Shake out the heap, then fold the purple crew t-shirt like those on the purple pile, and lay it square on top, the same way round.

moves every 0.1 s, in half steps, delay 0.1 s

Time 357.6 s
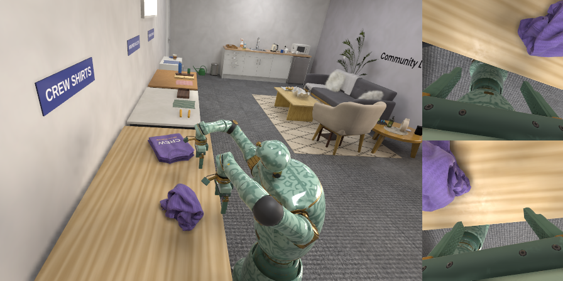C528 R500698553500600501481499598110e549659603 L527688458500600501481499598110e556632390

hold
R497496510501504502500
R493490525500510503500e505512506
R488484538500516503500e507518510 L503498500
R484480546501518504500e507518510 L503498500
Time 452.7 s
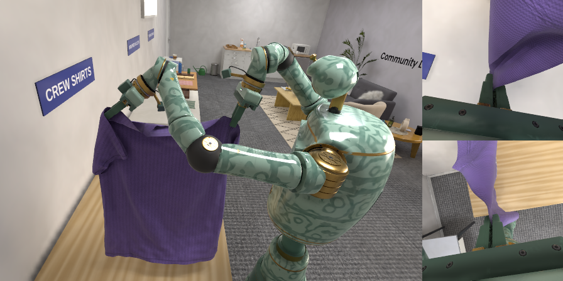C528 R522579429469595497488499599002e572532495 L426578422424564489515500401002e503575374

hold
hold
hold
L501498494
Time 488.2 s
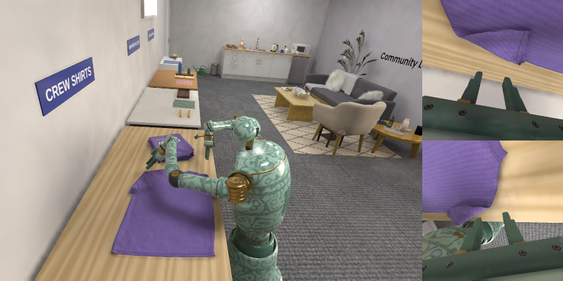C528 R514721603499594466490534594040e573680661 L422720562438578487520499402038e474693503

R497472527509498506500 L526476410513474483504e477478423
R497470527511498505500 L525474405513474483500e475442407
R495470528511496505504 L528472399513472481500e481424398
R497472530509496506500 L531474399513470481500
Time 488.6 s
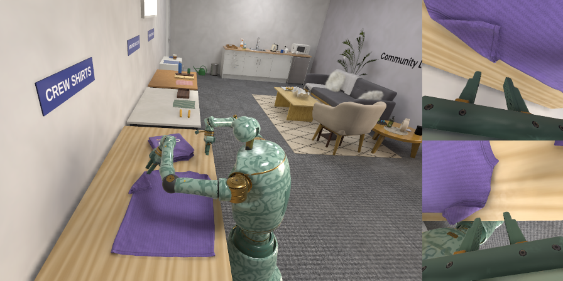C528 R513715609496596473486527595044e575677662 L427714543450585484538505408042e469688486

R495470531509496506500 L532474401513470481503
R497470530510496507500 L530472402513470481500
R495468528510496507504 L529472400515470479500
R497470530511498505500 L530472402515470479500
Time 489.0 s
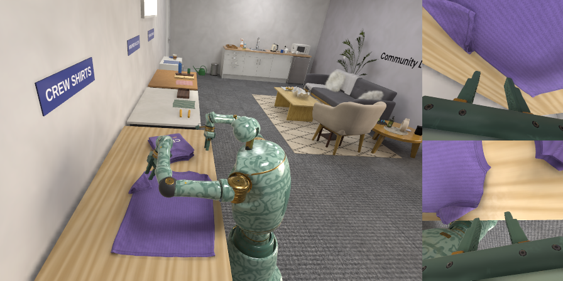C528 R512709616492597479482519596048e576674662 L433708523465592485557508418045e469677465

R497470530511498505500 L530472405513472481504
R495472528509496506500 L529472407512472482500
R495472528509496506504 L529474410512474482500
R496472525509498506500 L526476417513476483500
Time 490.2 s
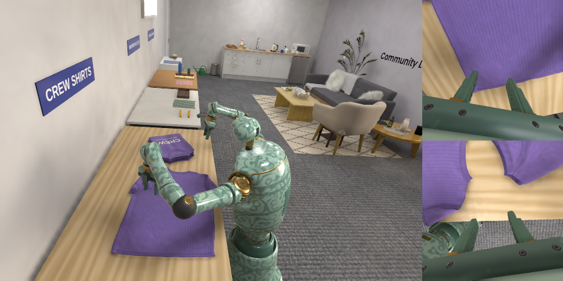C528 R509694631483598495476501597055e579667661 L446694476499600499589501455052e489665424

L504498495e505496496
hold
hold
hold
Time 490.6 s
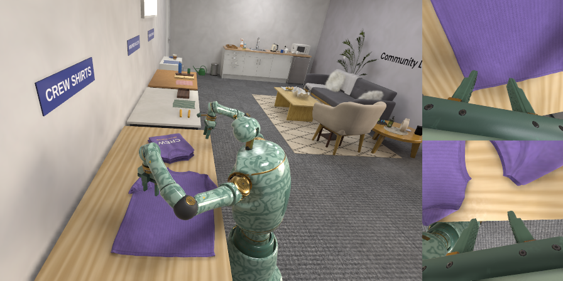C528 R509694631483599495476501597055e579667661 L446694474500600500590500456055e490665422

hold
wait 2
B500500507
B501499520
B502498536
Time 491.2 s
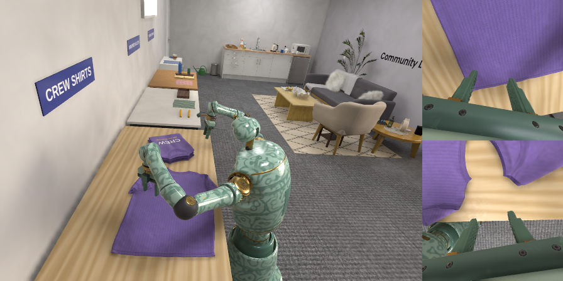C528 R509694631483598495475501597055e578667661 L447694474500600500590500457055e491665422

B502498549
B502497560
B502497568
R502498499 B503497572
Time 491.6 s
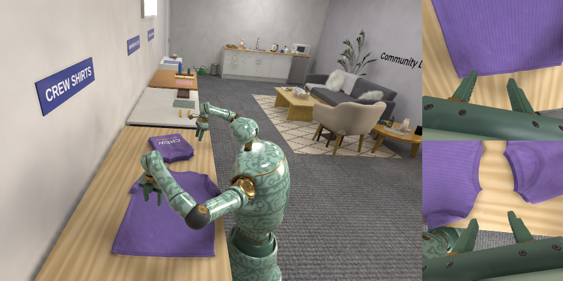C528 R494694619484598493462501593055e559667658 L453694455500600500595500469055e504665409

B503497572
B503497570
B503497563
B502498553
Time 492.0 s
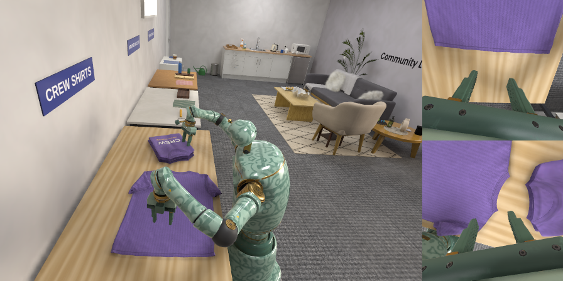C528 R474694596486599490444501583055e529667649 L469694428500600500599500490055e529665394

B501498540
B501499525
hold
hold
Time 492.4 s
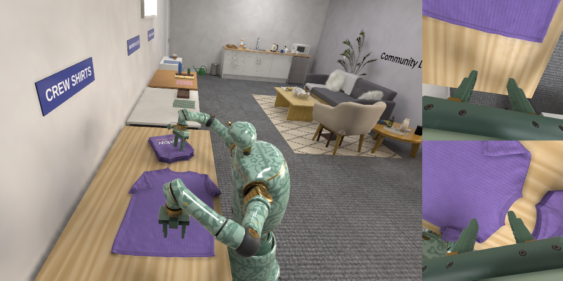C528 R465693581488599488434501575055e513667640 L482694413500600500600500502055e544665387

hold
hold
hold
hold
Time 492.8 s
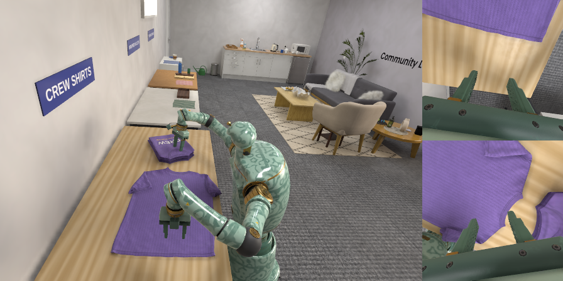C528 R465694581488598488434501575055e513667640 L482694413500600500600500502055e545665387

hold
B495501500
B482502499
B466504498
B455505498
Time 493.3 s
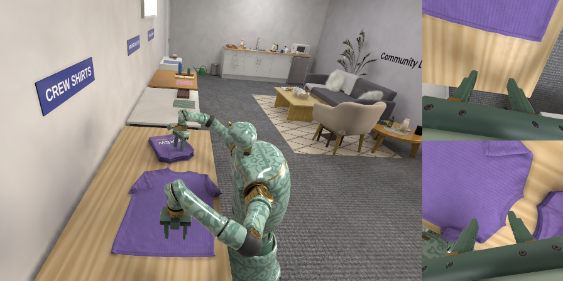C528 R467694581488599488434501575055e516667640 L483694413500600500600500502055e547665387

B452506497
B458505498
B472504498
B488501500
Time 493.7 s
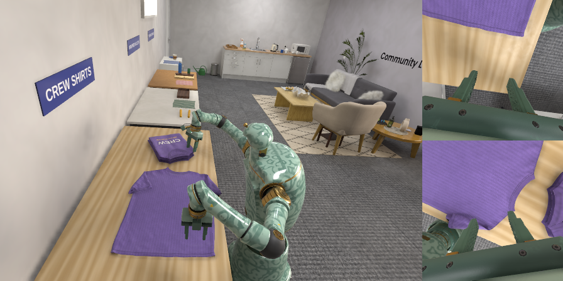C528 R488693581487598488434501575055e536667640 L503693413500600500600500502055e565665387

hold
hold
hold
hold
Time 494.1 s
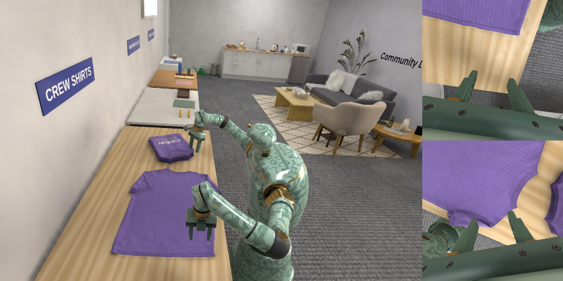C528 R490694581488599488434501575055e539667640 L505694413500600500600500502055e568665387

hold
hold
R508510501502492499500 L507510510
R518522502503486500500 L513522518
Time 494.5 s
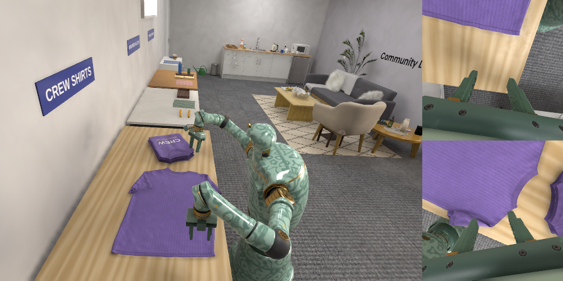C528 R490694581487598488434501575055e539667640 L505694413500600500600500502055e568665387

R526532501504480499500 L518532524
R528538502503476498500 L519536530500498500500
R531542502503472498500 L523542532
R534546503506472498500 L523544535500498500500
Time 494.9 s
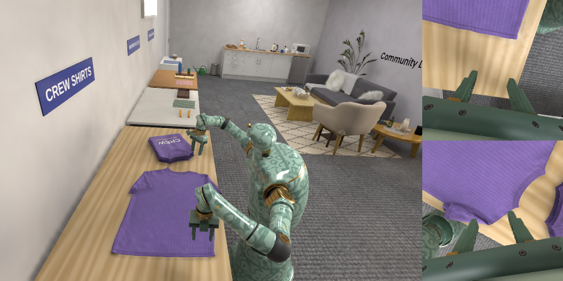C528 R495700581490599489424500565055e541670642 L509700418500600499600500502055e570667385

R537550503506468498500 L525550538
R537552503506468498500 L526552540502498499500
R540554504506466498500 L529554541
R541554502506466498500 L529554541500498500500
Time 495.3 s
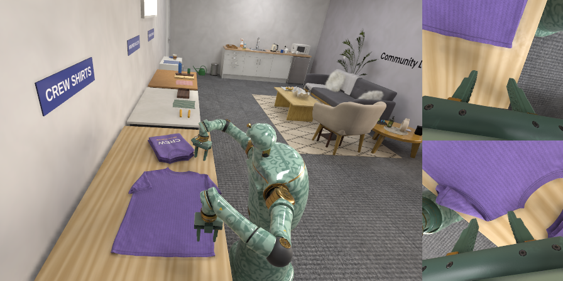C528 R502711582493599491412498547055e544676644 L514711426500600499600500503055e571671384

R541554502506464498500 L529554543500498500500
R538554502505466496500 L528552542
R537550503505468496500 L525550538502498499500
R536548501506470498500 L526548536
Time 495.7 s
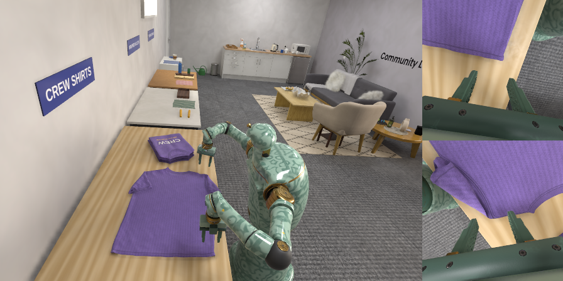C528 R511722582497600495403498523055e547681647 L520722435500600499600500505055e571675384

R532544504506472498500 L525544534501498502500
R530540503504474499500 L521538532
R524532502503478498500 L517532527500498500500
R520526500503484498500 L515528521
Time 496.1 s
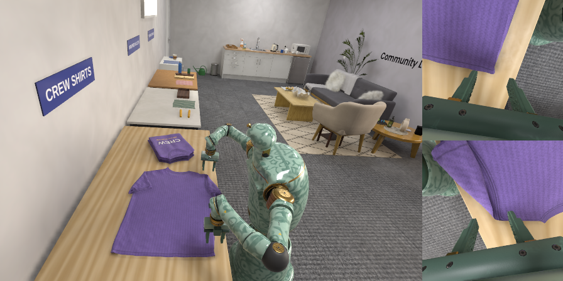C528 R517732583499600498400499501055e549685648 L524732442500600500600500506055e569678384

R511516502502490499500 L508516511
hold
hold
R502498499
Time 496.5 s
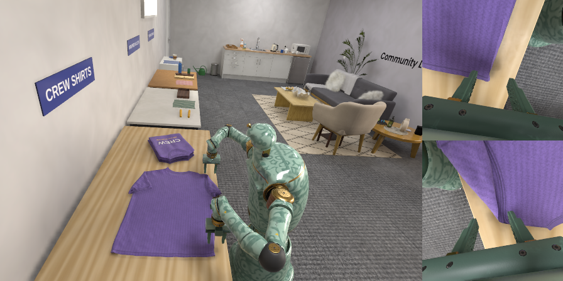C528 R520736583500600500400500493055e550687648 L526736445500600500600500507055e568679385

R500502497 L500502500
R498514497 L500516500
R498530497 L499532498
R496538495 L496538498
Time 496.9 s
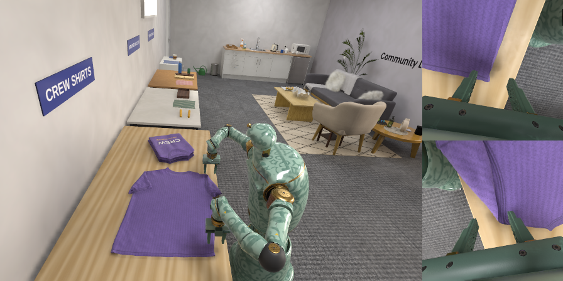C528 R520737583500600500400500493055e550687648 L526737445500600500600500507055e568679385

R495538494501502502500 L497538500
R495536494 L497538500
R496534495 L497536500
R499520498 L497522500
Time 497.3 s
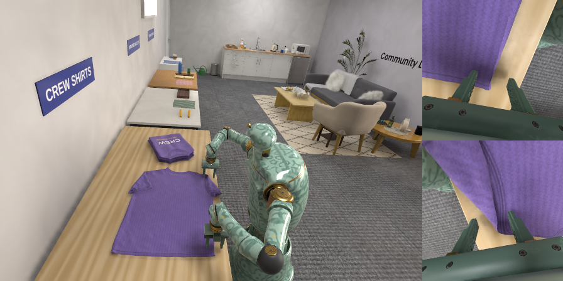C528 R519746582500600501400500494055e549691647 L525746445500600500600500507055e567683385

R500506500
hold
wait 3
R502502499 L503500500
L503502500
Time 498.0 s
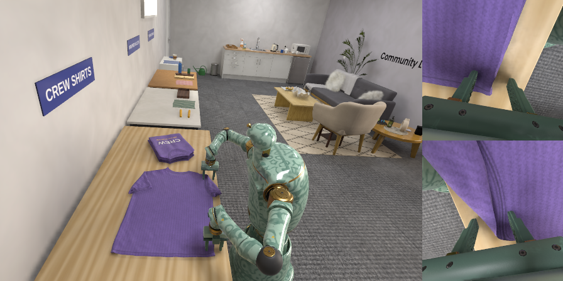C528 R518748581500600501400500494055e548693647 L525749445500600500600500507055e566684385

R500504500 L500504500
R501504502 L500504500
R501504502 L500504500
R502502499 L502504499
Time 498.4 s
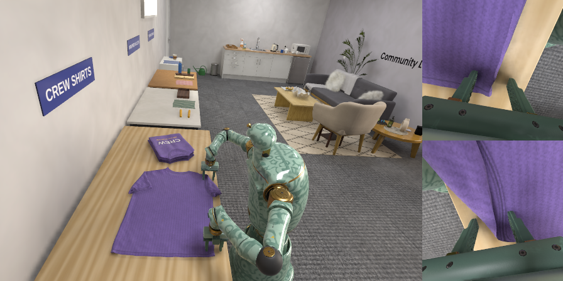C528 R518749581500600501400500494055e548693646 L525749445500600500600500507055e566684386

R500502500 L500504500
R500504500 L500504500
R500504500 L501504502
R502504499 L503504500
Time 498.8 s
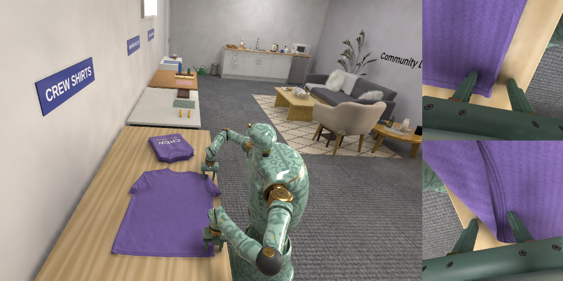C528 R518750581500600501400500494055e549693646 L525750445500600500600500507055e566685386

hold
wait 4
R500502500
hold
R500502500499500498493 L500502500500500497493
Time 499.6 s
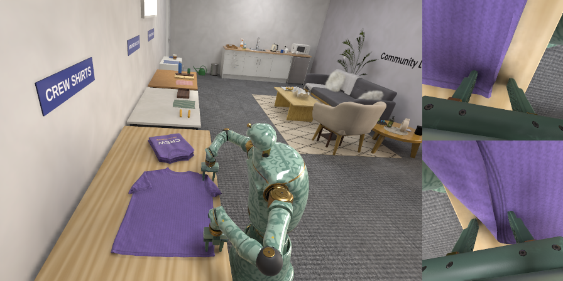C528 R518751581499600501400499494055e549694646 L525750445499600500600501507055e566685385

R496502501 L497502500
R493502500500500500486 L494502499500500500486
R493502500 L493502500500500500500
R494502499500500500492 L493502500500500500493
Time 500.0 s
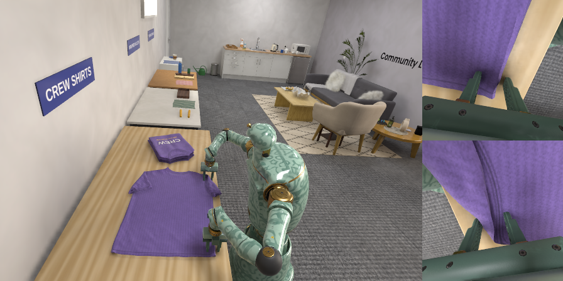C528 R517751581499600500400499494041e548694646 L524750445499600500600501507041e566685386

R492502499 L492502499
R492502499500500500493 L493502497500500497490
R492502499 L492502499500500497490
R493502500499500498494 L493504500500500500496
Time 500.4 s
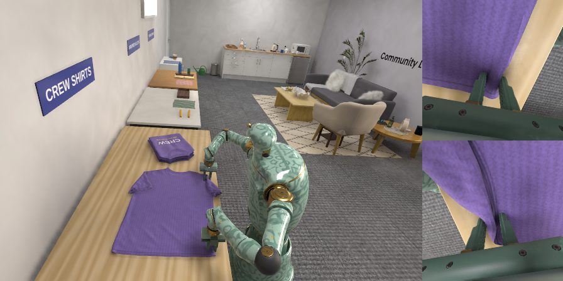C528 R516751581499600500400499494025e548694646 L522750444500600500600500507024e565685386

R491502501 L492504499
R493502500500500500493 L494502499499500498491
R492502499 L492502499
R492502499500500500496 L493502500500500500497
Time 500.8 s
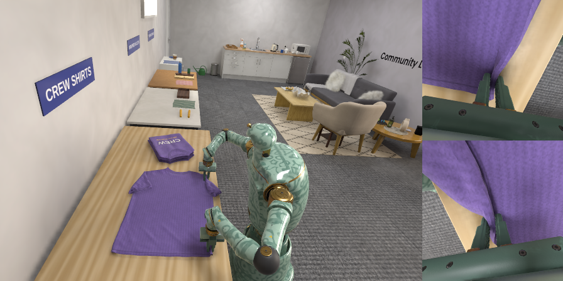C528 R514751581499600500400499494012e547694645 L521750444500600500600500507011e564685386

R490502500 L492504499
R492502499 L493502497500500500495
R490502500500500500495 L492502499
hold
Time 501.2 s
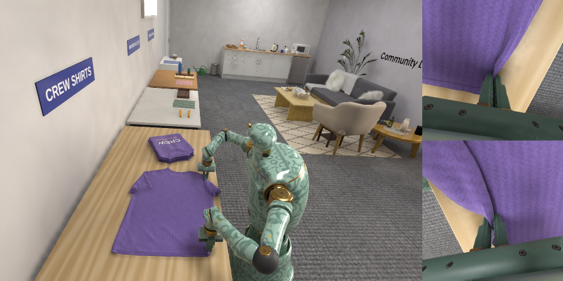C528 R513751581500600500400500494003e546694645 L519750444500600500600500507003e563685387

L497504500
hold
L499502498
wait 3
R501494504 L503494498
R503484508502500499500 L506486495
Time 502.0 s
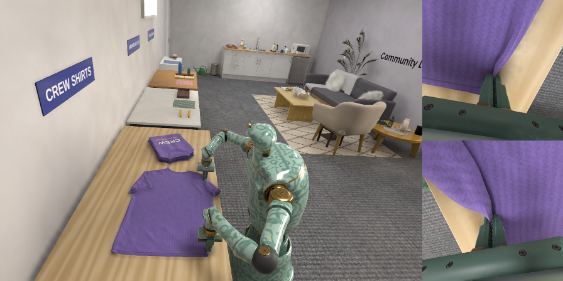C528 R512751581500600500400500494003e546694645 L519750444500600500600500507003e563685387

R506478508 L507480493
R507478507 L510480493
R512486506500500497500 L513486498499500496500
R518494504501500494500 L520494500500500493500
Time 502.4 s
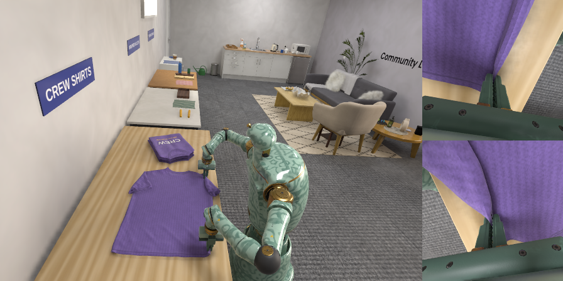C528 R513747582500600500400500494003e547692646 L520747443500600500600500507003e565684386

R527500503501500492500 L526500501500500490500
R531500502502500489500 L533500501500500490500
R537498503501500487500 L536500501500500490500
R537498503501500487500 L537500503501500487500
